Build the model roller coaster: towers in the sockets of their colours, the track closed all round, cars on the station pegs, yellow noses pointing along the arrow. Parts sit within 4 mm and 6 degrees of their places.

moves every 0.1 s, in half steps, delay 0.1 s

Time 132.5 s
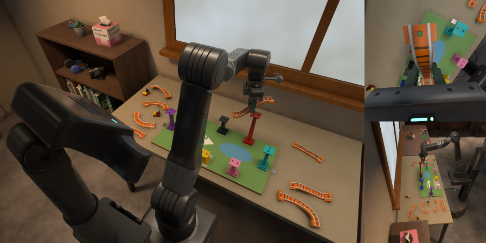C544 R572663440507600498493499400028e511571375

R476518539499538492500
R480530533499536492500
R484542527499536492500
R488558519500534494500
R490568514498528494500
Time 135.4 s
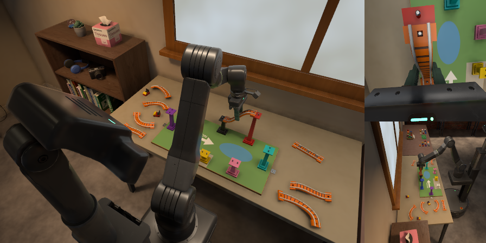C544 R565688452515598490448500415028e513580394

hold
R499512498501500502500
R499502498500500500514
R499498498
hold
hold
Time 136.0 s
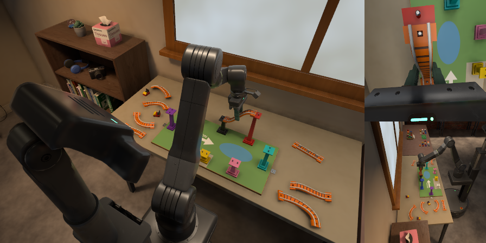C544 R565688452515598490448500415028e513580393

hold
hold
R497496499
R496484499
R494468502
R492442503
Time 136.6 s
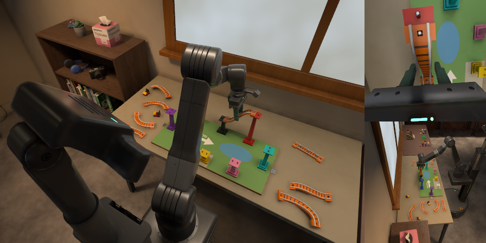C544 R565686452515598490448500415042e512580393

R495422504500502500500
R517414500501504502500
R543420495501504504500
R572438487501506504500
R591458482501508504500
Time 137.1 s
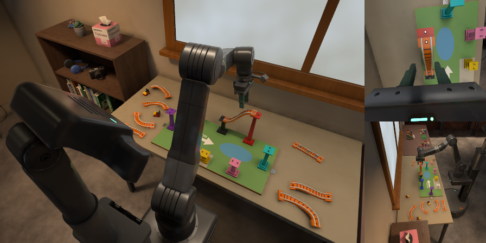C544 R570666452513599491445500416042e511576387

R600488477501508504500
R601512474503508503500
R598530471503508503500
R594540470504508505500
R590552472504508505500
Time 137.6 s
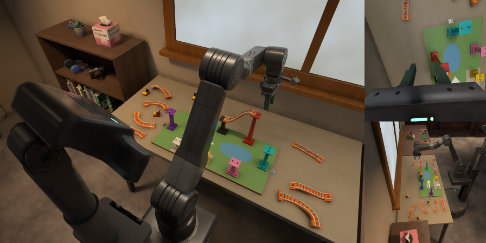C544 R597667446508599492439499421042e526582389

R586558473503510503500
R581562471503510503500
R580562469503508503500
R578564468505508502500
R576568468505508502500
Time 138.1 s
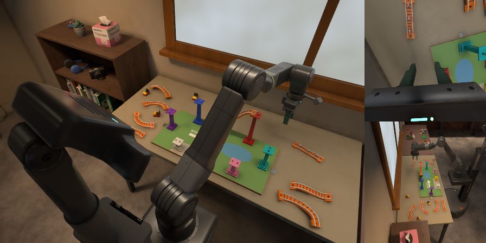C544 R620684438503600495433498426042e544594392

R576568468504508501500
R576568468504508501500
R573566467505508502500
R571566468503508503500
R563558473503506501500
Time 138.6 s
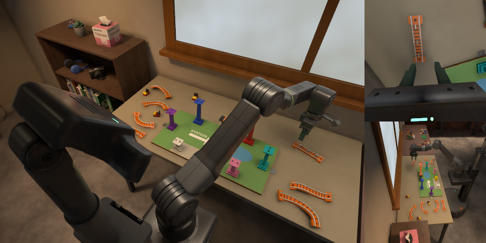C544 R639701430501600499428499431042e561609392

R549546478
R529530487
R511520494
R500510500
hold
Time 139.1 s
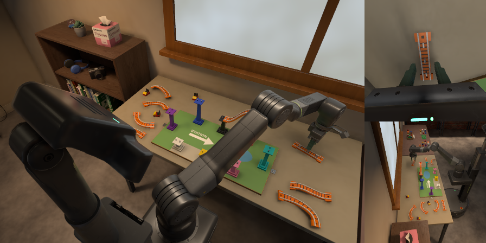C544 R651713425500600500426500433042e570622392

R497498499
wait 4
R496496501
hold
hold
hold
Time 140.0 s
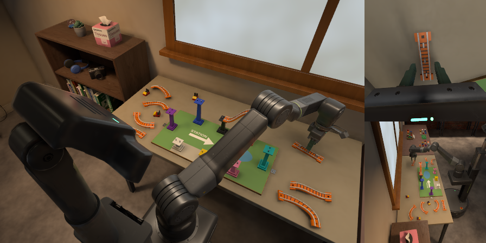C544 R651713425500600500426500433042e570622392

R497504499
R497510499
R497522499
R497532499
R497536499
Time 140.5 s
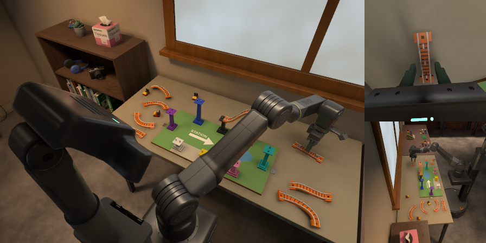C544 R651717425500600500426500433042e571623392

R497534499
R497524499
R498514501502500499460
R498506501502500499460
R497504499500500500460
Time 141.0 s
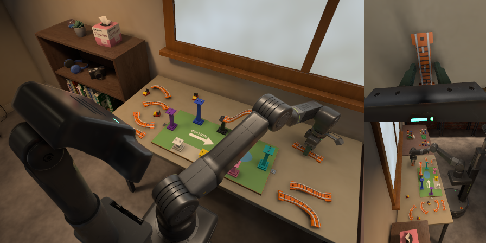C544 R651724425500600500426500433038e572627393

R497500499500500500471
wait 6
R497492499
R496484499
R489474498
R476468494
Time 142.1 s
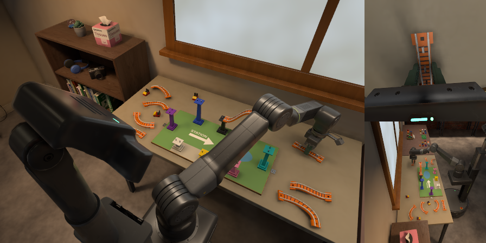C544 R651723425500600500426500433028e572626393

R457454488
R439440484
R426430482498500501500
R420428480
R417430481497498499500
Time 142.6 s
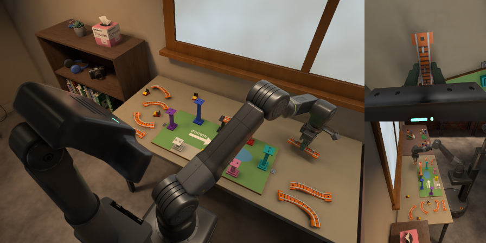C544 R641712423500600501426500433028e563609389

R415432482497494499500
R411436483498494501500
R409440484498492501500
R405444485496492499500
R402450487496492499500
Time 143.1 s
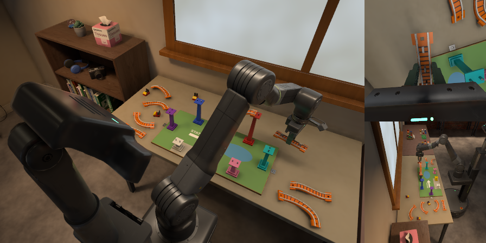C544 R615693418501600499429500429028e543587382

R399460490498492501500
R396466495499492503500
R393474498498492501500
R392482501500492500500
R393486505501492502500
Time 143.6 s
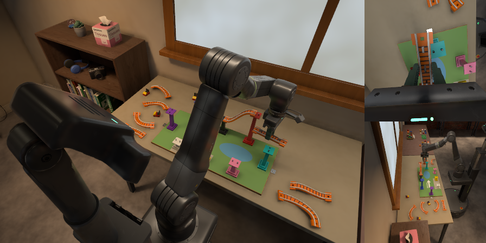C544 R588683416502600496435498424028e523574374

R392490507501492502500
R391494510501492502500
R391496510501492502500
R393502509501492502500
R393506511503492501500
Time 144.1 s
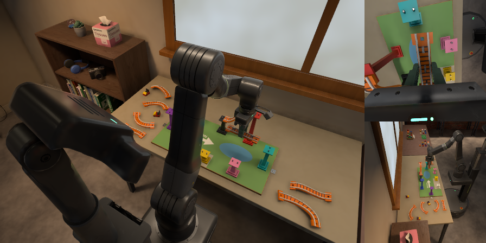C544 R559680418502600497441498419028e506567366

R392512513503492501500
R392518513503492503500
R396526512
R400534513501496502500
R403544514503496501500
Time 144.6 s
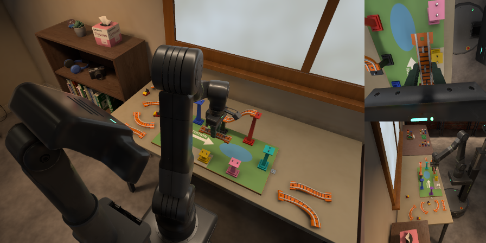C544 R530685421501600499446499416028e496565361

R407552512
R421558510
R439562507
R463552505
R485536501
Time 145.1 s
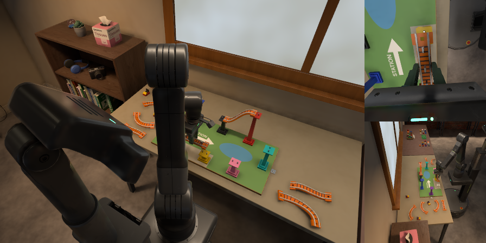C544 R507699424501600500448500415028e490567370

R497518499
hold
hold
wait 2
R502500499
R504500499
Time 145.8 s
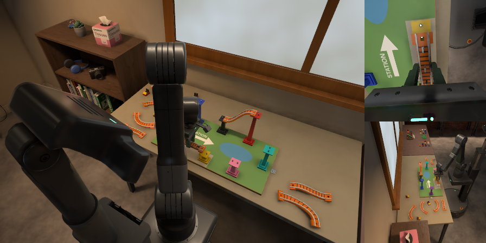C544 R505704425501600500448500415028e489569375

R504500499
hold
hold
R500504500
R502508499
R502512499
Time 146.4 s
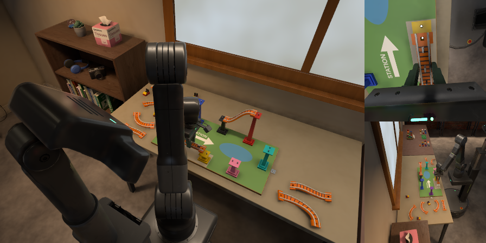C544 R506705425501600500448500415028e489569376

R501514497503502501500
R499514498
R499512498500500500500
R500516500
R502520499
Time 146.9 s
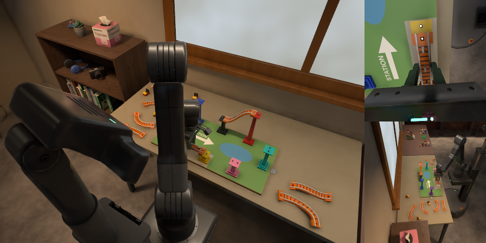C544 R506708425500600501447501415028e490570379

R500520500
R500524500
R500526500
hold
hold
R500512500
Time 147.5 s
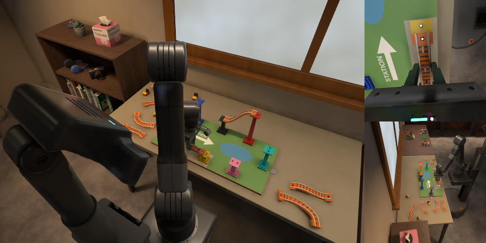C544 R506709425500600500448500415028e490571381

R500502500500500500514
R500500500
hold
hold
hold
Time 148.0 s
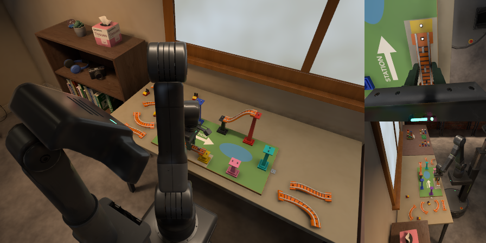C544 R506709425500600500448500415035e490571380

R501498497
R501496497
R501486497
R499476498
R497472499
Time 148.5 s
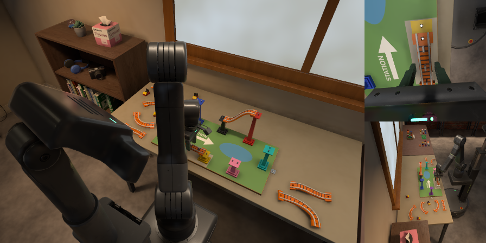C544 R506707425500600500448500415042e490570379

R491476505
R472476517
R451472528
R428470541501500502500
R412474551
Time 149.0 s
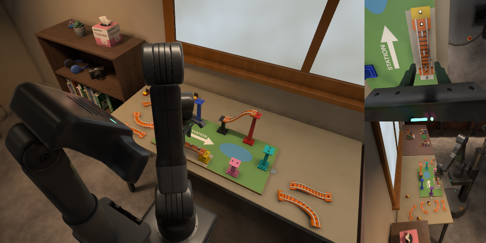C544 R498700429500600500448500415042e487568374

R405486554501502504500
R402498552
R402510552501502504500
R401520551501500504500
R403526548502500506500
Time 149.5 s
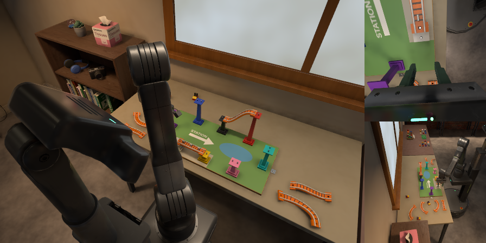C544 R472699444498600501446500416042e477571380

R403526548
R404526547503502503500
R404528547503502503500
R404528547504502505500
R406528547
